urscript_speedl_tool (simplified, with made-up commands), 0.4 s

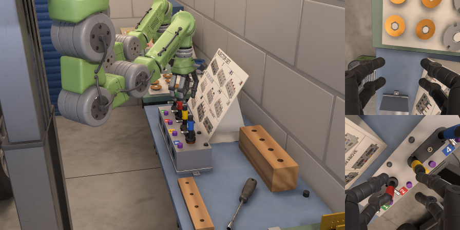R 33 480 1244, 0 100 1, -57 1 -82, 42, tips 19 -29 147, 18 29 147, -18 29 146, -18 -29 146. L -51 484 1682, 0 100 0, 96 0 27, 55, tips 18 36 147, 18 -36 146, -18 -36 147, -18 37 146. Base. Camera 682, -1 41 91, 100 2 0

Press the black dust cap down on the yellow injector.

right: speedl(in_tool([0.005, 0.009, 0.028, 0.00, 0.00, 0.00]), a=5)
right: rq_move(170)
right: set_thumb([0.000, 0.000, 0.000])
right: set_index([0.000, 0.000, 0.000])
right: set_middle([0.000, 0.000, 0.000])
right: set_ring([0.000, 0.000, 0.000])
left: speedl(in_tool([0.001, 0.000, 0.001, 0.00, 0.00, 0.00]), a=5)
left: rq_move(143)
left: set_thumb([0.000, 0.000, 0.000])
left: set_index([0.000, 0.000, 0.000])
left: set_middle([0.000, 0.000, 0.000])
left: set_ring([0.000, 0.000, 0.000])
set_base([0.000, 0.000, 0.000])
